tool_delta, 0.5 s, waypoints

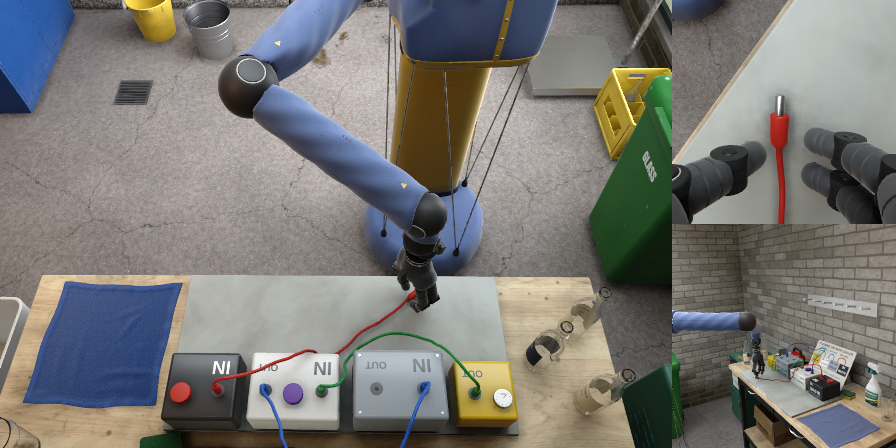R 167 1219 559, 3 100 -2, 55 -3 -83, 28, tips 0 -26 176, 15 24 178, -15 25 178. Base. Camera 1283, -2 85 53, 100 2 0

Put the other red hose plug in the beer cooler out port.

R508495508500504495501t500499500i500500500m500501500 B500500501
